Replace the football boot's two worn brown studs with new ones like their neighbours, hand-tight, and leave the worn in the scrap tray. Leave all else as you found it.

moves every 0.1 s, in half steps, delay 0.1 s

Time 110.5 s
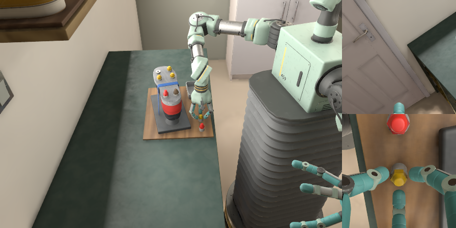C540 R520718500500600500414500551030t500477647i520511647m480511647e524634566 L561636337404507527527502596142t500582647i571459647m429459647e642691349

R501502501
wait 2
Rt500506500i496497500m505497500
hold
Rt500506500i496497500
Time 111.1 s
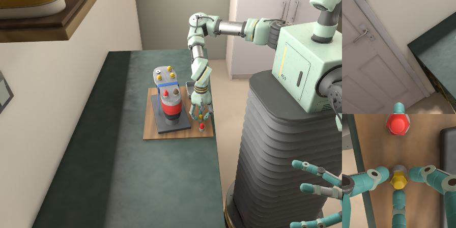C540 R520719500500600500414500551028t500478647i519511647m481511647e524635566 L561636337404507527527502596142t500582647i571459647m429459647e642691349

Rt500506500i495498500m505497500
Rt500506500i495498500m505497500
Rt500501500i499500500m505497500
Rt500504497i495497497m505497497
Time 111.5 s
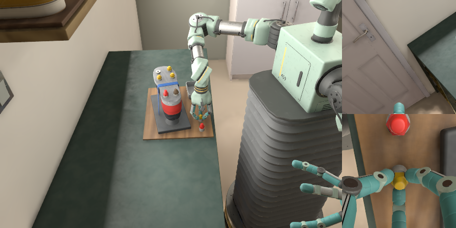C540 R520719500500600500414500551017t500484648i515509647m486508647e524635566 L561636337404507527527502596142t500582647i571459647m429459647e642691349

Rt500508495i490494494m510494494
Rt500512494i486492492m512493492
Rt500511495
Rm512493493
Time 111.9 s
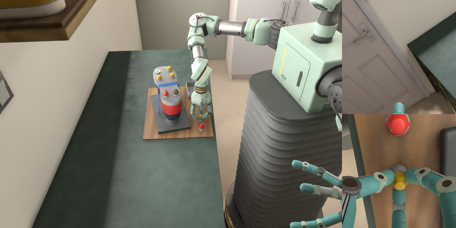C540 R520719500500600500414500551015t500485646i514508646m487507647e524635566 L561636337404507527527502596142t500582647i571459647m429459647e642691349

Ri487492493
Rm513493493
Rt500511495
R501490501i486492492m513492492
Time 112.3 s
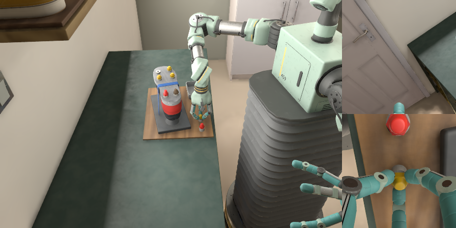C540 R520719500500600500414500551014t500485646i514508646m487508646e524635566 L561636337404507527527502596142t500582647i571459647m429459647e642691349

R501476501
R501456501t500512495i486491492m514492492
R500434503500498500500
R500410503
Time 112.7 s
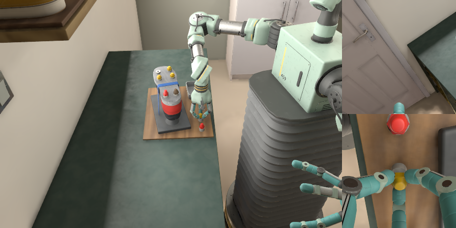C540 R520716500500600500414500551014t500485647i514508646m487507646e524633566 L561636337404507527527502596142t500582647i571459647m429459647e642691349

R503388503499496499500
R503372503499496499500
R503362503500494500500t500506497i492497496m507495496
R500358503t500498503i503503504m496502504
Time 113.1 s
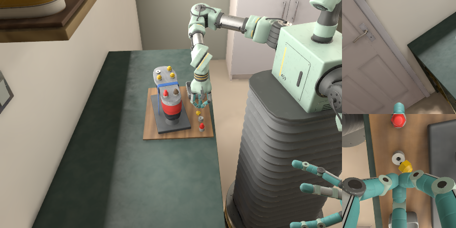C540 R520700500500600499413500550000t500492644i507503642m495504643e526623568 L561636337404507527527502596142t500582647i571459647m429459647e642691349

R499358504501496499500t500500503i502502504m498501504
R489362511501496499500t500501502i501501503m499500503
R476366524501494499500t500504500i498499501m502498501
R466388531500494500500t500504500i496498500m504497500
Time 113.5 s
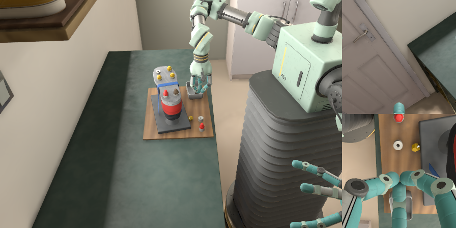C540 R519678501500600500412500548002t500492647i509505646m492505647e530610570 L561636337404507527527502596142t500582647i571459647m429459647e642691349

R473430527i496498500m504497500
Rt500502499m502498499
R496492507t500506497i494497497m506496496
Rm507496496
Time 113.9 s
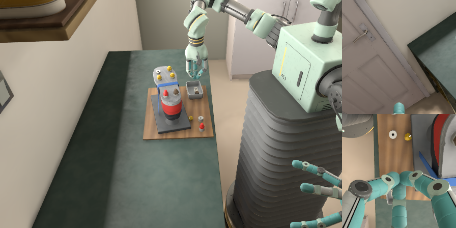C540 R515664504500600500411500545000t500493648i508504648m493504648e534602572 L562636337404507527527502596142t500582647i571459647m429459647e642691349

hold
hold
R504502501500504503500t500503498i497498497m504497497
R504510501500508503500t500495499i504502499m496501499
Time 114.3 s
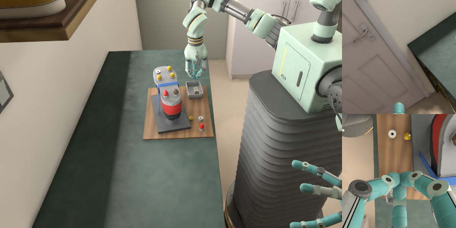C540 R515664504500600500411500545000t500494647i507504647m494504647e534602572 L561636337404507527527502596142t500582647i571459647m429459647e642691349

R507524501500516508500t500486499i511506499m489506499
R508536500500522511500t500484499i512507500m487507499
R510548498502530516500t500488500m489506500
R511558497502536518500
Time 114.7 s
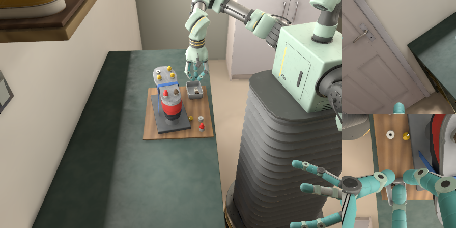C540 R515667504497600500414497551018t500482646i515508646m486508646e533604573 L561636337404507527527502596142t500582647i571459647m429459647e642691349

R513568496500542523500
R511574494499544524500
R508580494497544525500
R504582493495542526500
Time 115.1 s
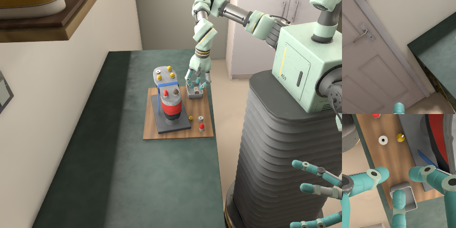C540 R516677504486599503428487569030t500477647i520511647m480511646e531609571 L561636337404507527527502596142t500582647i571459647m429459647e642691349

R499590493495542526500
R493596493492542526500
R489600492490542524500
R484600493490538524500
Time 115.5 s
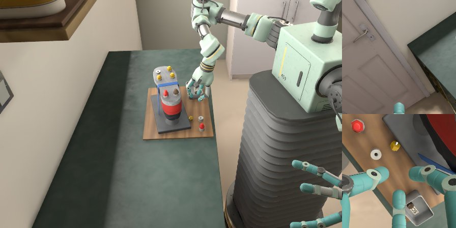C540 R516692502473596506449480584030t500477647i520511647m480511646e526618567 L561636337404507527527502596142t500582647i571459647m429459647e642691349

R484590493492534520500
R487574496492526517500
R491550497493518513500
R496528501
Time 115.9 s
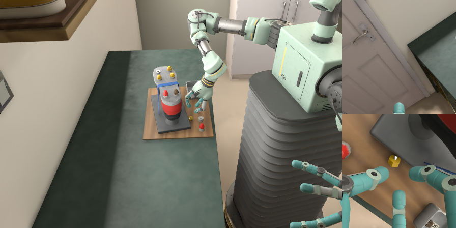C540 R513707501463593508469480593030t500477647i520511647m480511646e522630561 L561636337404507527527502596142t500582647i571459647m429459647e642691349

R499510501
hold
hold
R501500501
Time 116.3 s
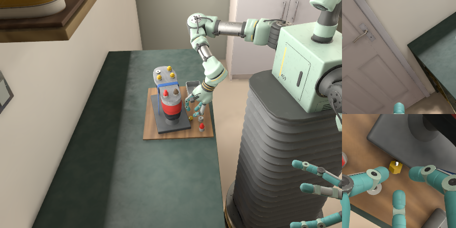C540 R512711501461592508474480594030t500477647i520511647m480511646e522633561 L561636337404507527527502596142t500582647i571459647m429459647e642691349

R499510504497498500500
R497524506497494500500
R493538507494494500500
R490546507494494500500
R492542506
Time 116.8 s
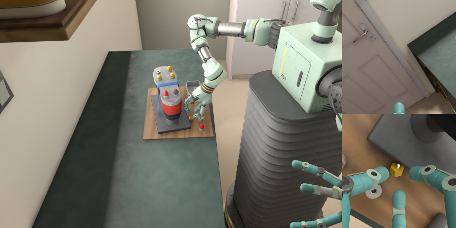C540 R511713501461592506472481594030t500477647i520511647m480511646e522636562 L561636337404507527527502596142t500582647i571459647m429459647e642691349

R493534504
R494520503
hold
hold
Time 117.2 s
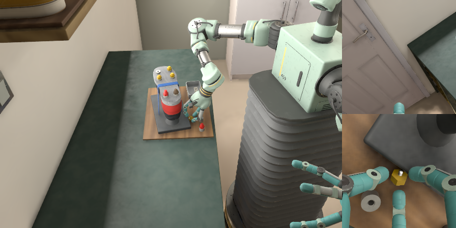C540 R509720501461592504470483594030t500477647i520511646m480511646e523640563 L561636337404507527527502596142t500582647i571459647m429459647e642691349

hold
Ri501500501
hold
Rt500505500i497498501m504498500
hold
R503502503t500505500m504498500
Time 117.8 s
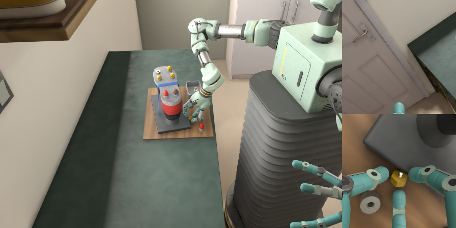C540 R509720501460592504470483594028t500478647i519511646m481511646e523640564 L562636337404507527527502596142t500582647i571459647m429459647e642691349

Rt500505500i496497500m504498500
Rt500505500i496497500m504498500
Rt500505500i495496500m504497500
Rt500499500m499500500
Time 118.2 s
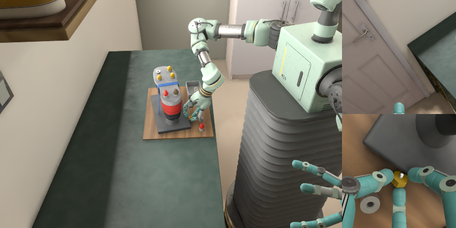C540 R509720501460591504470483594020t500484647i518511647m485509647e523640563 L562636337404507527527502596142t500582647i571459647m429459647e642691349

Ri494496499m499500499
Ri493495498
Ri493495499
hold
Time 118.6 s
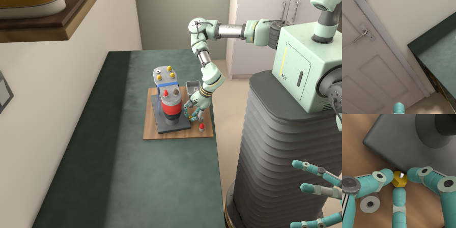C540 R509720501459591504470483594021t500483647i517511648m484509647e523640563 L562636337404507527527502596142t500582647i571459647m429459647e642691349

Ri493495499
Ri492494498
hold
Ri491494498
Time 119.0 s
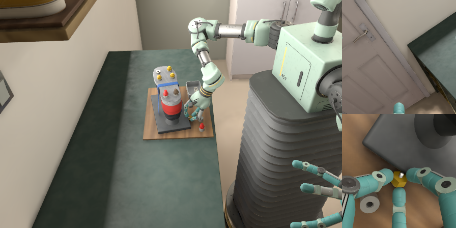C540 R509719501459591504470483594020t500483647i515510649m484509646e523640563 L562636337404507527527502596142t500582647i571459647m429459647e642691349

hold
Ri491493498
Ri490493497
hold
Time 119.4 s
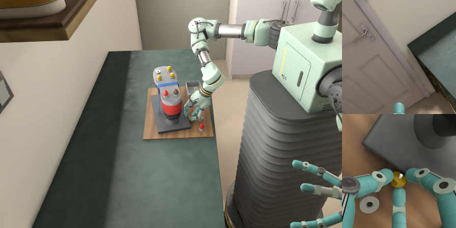C540 R509719501459591504470483594019t500483647i514510650m484509646e523640563 L562636337404507527527502596142t500582647i571459647m429459647e642691349

Rt500501499i493494496
Rt500505498i489492494m504497498
Rt500508497i484489491m509495496
Rt500507497
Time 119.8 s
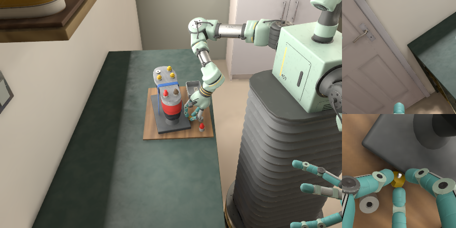C540 R509719501459591504470483594017t500484646i514510649m485509646e523640563 L562636337404507527527502596142t500582647i571459647m429459647e642691349

Rt500503499i487490493m505497498
hold
Ri486491493
hold
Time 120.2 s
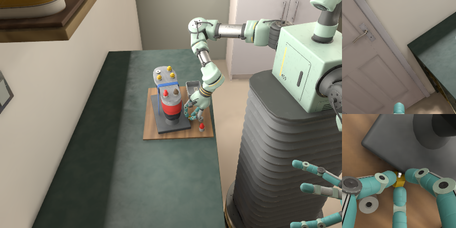C540 R509719501459591504470483594015t500487645i514509649m486509646e523640563 L562636337404507527527502596142t500582647i571459647m429459647e642691349

hold
R509504503
R511492506
R516480510504496493500
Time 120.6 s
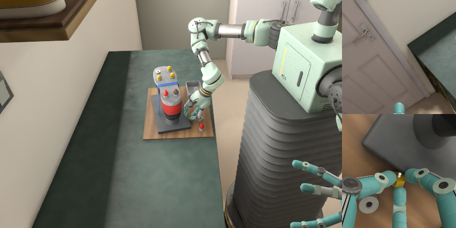C540 R509719501459591504470483594015t500487645i514509649m486509646e523640563 L562636337404507527527502596142t500582647i571459647m429459647e642691349

R520470517508492489500m504497498
R520468525515486484500t500502499m503498498
R519476532521482479500t500503499i493497497m505498498
R515488537525478474500i492497496m507497497
